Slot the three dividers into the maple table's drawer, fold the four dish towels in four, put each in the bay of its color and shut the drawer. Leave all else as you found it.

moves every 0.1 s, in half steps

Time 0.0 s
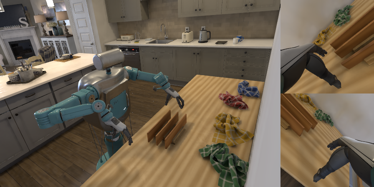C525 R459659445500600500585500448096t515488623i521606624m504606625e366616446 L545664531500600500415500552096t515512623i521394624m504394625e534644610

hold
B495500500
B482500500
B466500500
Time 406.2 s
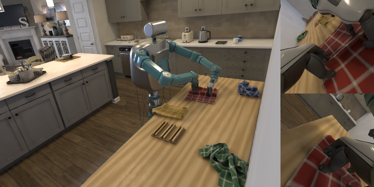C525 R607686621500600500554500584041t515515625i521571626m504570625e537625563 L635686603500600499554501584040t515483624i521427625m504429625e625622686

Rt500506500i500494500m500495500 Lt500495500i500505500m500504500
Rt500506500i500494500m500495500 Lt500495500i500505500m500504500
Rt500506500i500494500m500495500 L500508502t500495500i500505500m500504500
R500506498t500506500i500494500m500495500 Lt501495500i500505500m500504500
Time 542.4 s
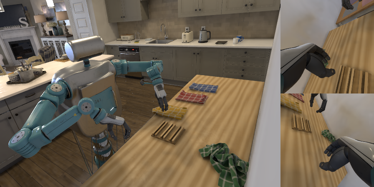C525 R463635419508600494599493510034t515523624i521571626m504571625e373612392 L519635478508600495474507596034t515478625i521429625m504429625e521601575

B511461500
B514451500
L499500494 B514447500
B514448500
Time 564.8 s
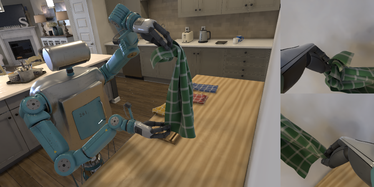C525 R518615404596510524524500403003t515535624i521552626m504555625e406646396 L521532405567573489468542585001t513465626i521449626m503449627e482547491

Rt500504500i500495499m500495500
Rt500505500i500495499m500495500
Rt500506500m500494500
Rt500505499m500494499
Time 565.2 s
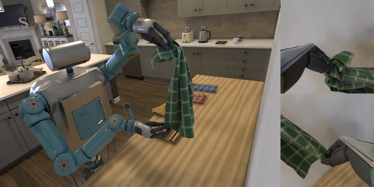C525 R518615404596510524524500403000t515536626i521549625m504551627e406646396 L521532405567573489468542585001t513465626i521449626m503449627e482547491

Rt500512496i499493497m500495497
Rt501521493i498488495m500494496
Rt502527490i498484493m500492496
hold
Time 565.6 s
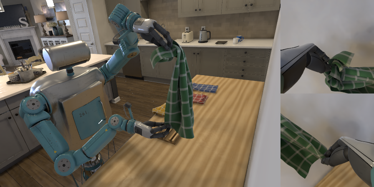C525 R518615404596510524524500403000t515536626i520548625m503548625e406646396 L521532405567573489468542585001t513465626i521449626m503449627e482547491

hold
hold
hold
hold
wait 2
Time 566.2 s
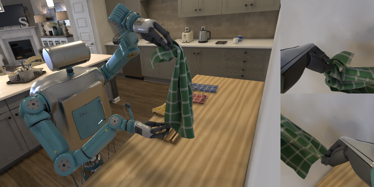C525 R518615404596510524524500403000t515536626i520549625m503547625e406646396 L521532405567573489468542585001t513465626i521449626m503449627e482547491

hold
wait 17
R497494496496500501500 L503502506498500502500
R494488491489498504500 L508504511495500507500
R486480482480496510500 L516508517492498512500
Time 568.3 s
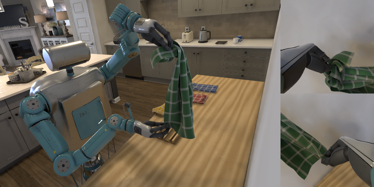C525 R517614403596512524525497403000t515536626i520549625m503547625e406646395 L521533406566574488467543584001t513465626i521449626m503449627e483547492

R481474475472494513500 L521514523489496516500
R480468471468494514500e488460439 L524516528485496519500
R480466469464494515500e488452437 L524516532485496519500
R478466470465492517500 L526516532486496521500
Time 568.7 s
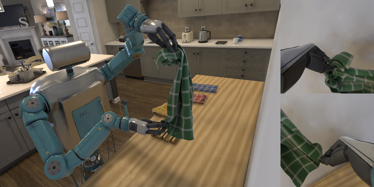C525 R513609397593528523530478407000t515536626i520549625m503547625e403638383 L526536411556581482459546579001t513464625i521449626m503449627e490550498

R476466470465492517500 L526516530486496521500
R476464472464492515500 L524518528486496521500
R479462474466490515500 L522518528486496521500
R478458472466488515500 L519520527486496521500
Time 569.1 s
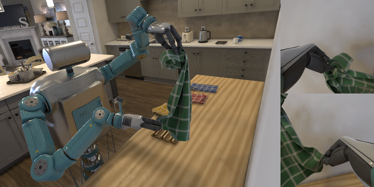C525 R508602391587544520539459418000t515536626i520549625m503547625e400627372 L530540417544586474450547573001t513464625i521449626m503449627e495554505

R477456474466486513500e475436452 L517520525485496519500e521518535
R477454474466484513500e471434455 L515522524485496519500
R477454476468484512500e470434461 L513524524486496521500
R477450478468482512500 L512526522486496521500
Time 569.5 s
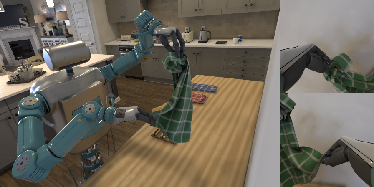C525 R503593386581557516552445435000t515536626i520549625m503547625e394614363 L533545422531589466441546566001t513464625i521449626m503449627e500559512

R477450478468480512500 L510526520486496521500
R477448478470478512500 L508528519488496521500
R478448480469478510500 L507528517488498521500
R479450484469478510500 L505528515485498519500
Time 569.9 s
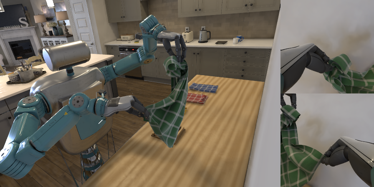C525 R497582381573567513565437458000t515536626i520548625m503547625e387600358 L535551426519589458432543560001t512464625i521449626m503449627e504565517

R479450488471476508500 L503528516485496519500
R480452490473474507500 L501528514487496519500
R480454492474472505500 L498526511487496519500
R481454497474470503500 L496528509487496519500
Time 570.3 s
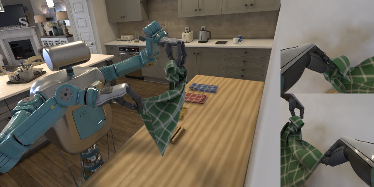C525 R493572379567573512574434484000t515537625i520549625m503547625e383590356 L534557428508586449425539554001t512464625i521449626m503449627e507572522

R482456501476470501500 L493528507487498519500
R485458505476468501500 L491528506487498519500
R485458505478466500500 L491528506489496516500
R485458505478466500500 L489528506489496516500
